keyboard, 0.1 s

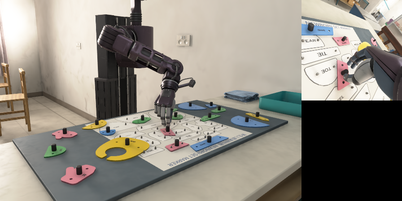R 62 280 860, 0 100 0, -36 0 -93, 22, tips 13 22 104, 20 57 105, 5 56 106, -8 33 55, -17 33 50. Base. Camera 333, 0 23 97, 100 0 0

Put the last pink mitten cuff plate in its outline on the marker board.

> d1 f6 s1 x10
